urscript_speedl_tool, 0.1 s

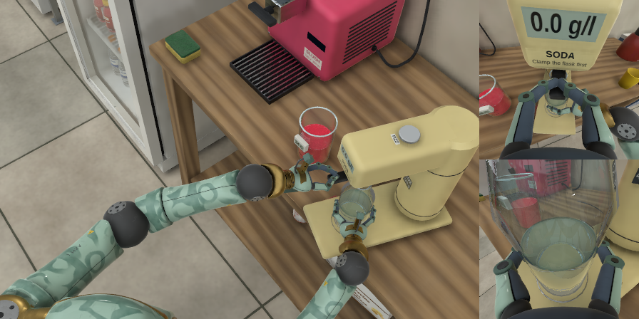R 244 1092 613, 17 23 96, 98 0 -18, 65, tips 0 -38 97, 0 38 97. L 176 933 592, 91 31 28, 30 0 -96, 0, tips 0 3 96, 0 -5 96. Camera 1179, -1 83 56, 100 1 0

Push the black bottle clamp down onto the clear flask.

speedl(in_tool([0.000, 0.000, 0.000, 0.00, 0.00, 0.00]), a=5) # right
rq_move(103) # right
set_thumb([0.000, 0.000, 0.000]) # right
set_index([0.000, 0.000, 0.000]) # right
speedl(in_tool([-0.054, 0.002, 0.012, 0.00, 0.00, 0.00]), a=5) # left
rq_move(255) # left
set_thumb([0.000, 0.000, 0.000]) # left
set_index([0.000, -0.010, 0.000]) # left
